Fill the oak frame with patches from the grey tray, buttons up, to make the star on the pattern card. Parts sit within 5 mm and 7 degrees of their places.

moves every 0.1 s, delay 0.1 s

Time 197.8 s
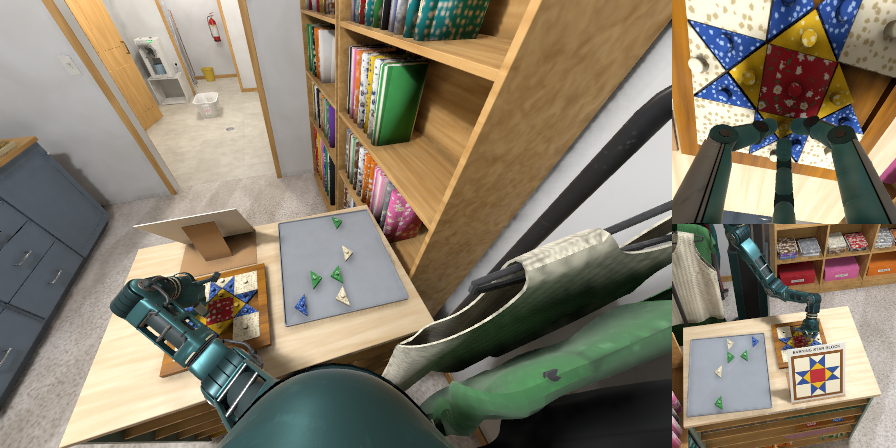C546 R396669322500600501499501400019t500482652i515509652m485509652e450631272

R547492506499504500500
R557497507499504500500
R562499507500505499500
R563500507500505499500t500499500
R562500507499505499500
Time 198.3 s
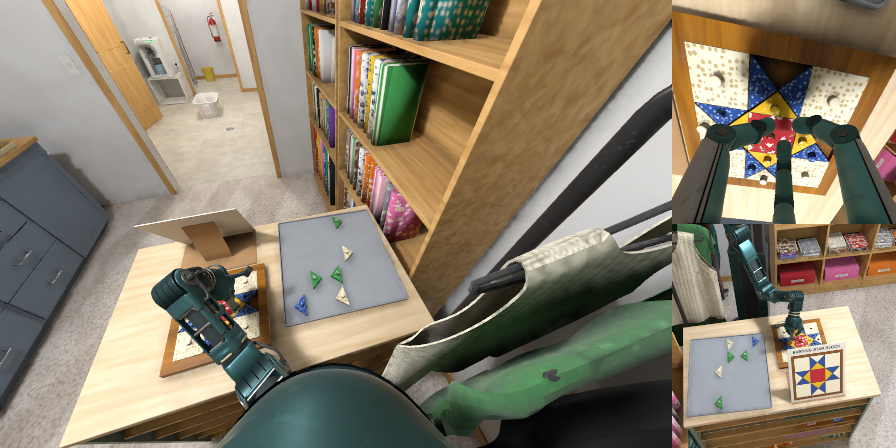C546 R422665325499600501492501400023t500480652i517510652m483510652e465640271

R563501507499505499500
R563504507500505499500
R562508507500505499500
R556512506500504499500
R548515505500504500500
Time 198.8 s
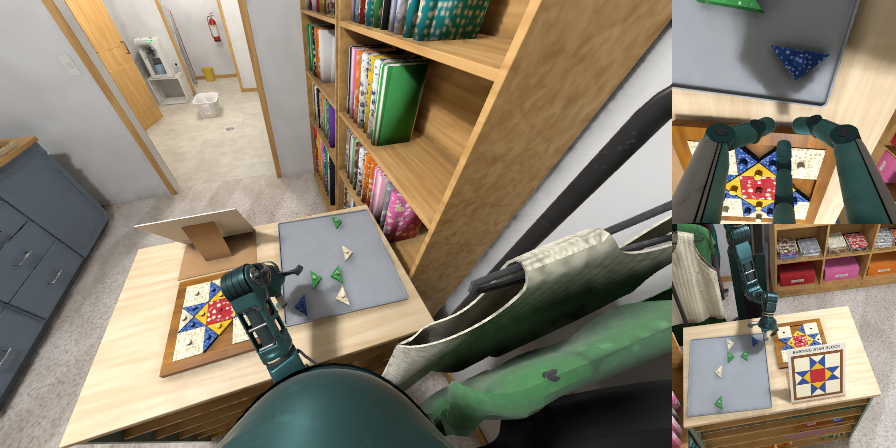C546 R455667329500600500483500401023t500479652i517510652m483510652e483647267

R534514504500503500500
R521510503500502499500
R509505501
hold
R500500500
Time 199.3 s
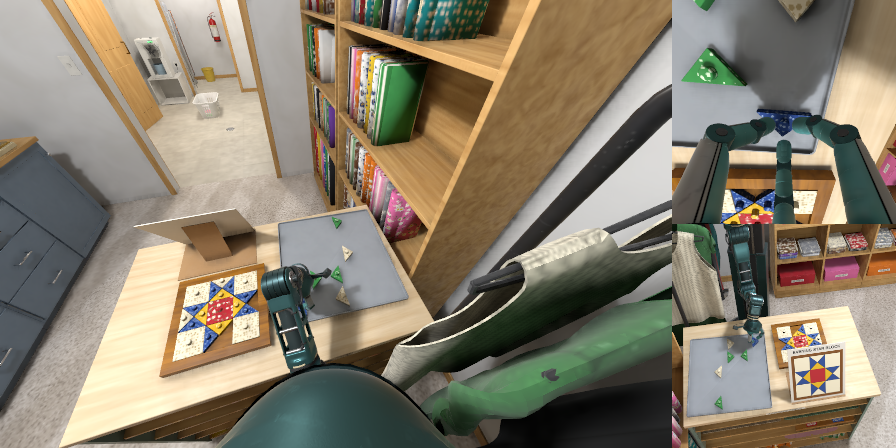C546 R471673330500600500478499402023t500479652i517510652m483510652e490650262

hold
R500501500t500502500i498499500m502499500
R500507500t500508500i497498500m503498500
R499513501t500504500
R499510501t500504500i496498500m504498500
R500504500t500504500i496498500m504498500
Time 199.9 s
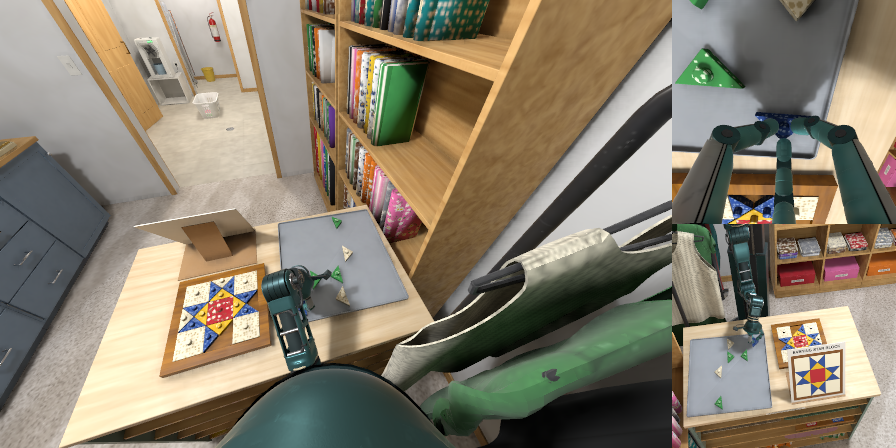C546 R471676331500600500478500402016t500485652i515509652m485508652e491650261

Ri496498500
Rt500501499i498499499m502499499
R500497500t500504497i493496496m507496496
R500492499t500509495i488493492m513493492
R497484499t500511495i486492492m514492492
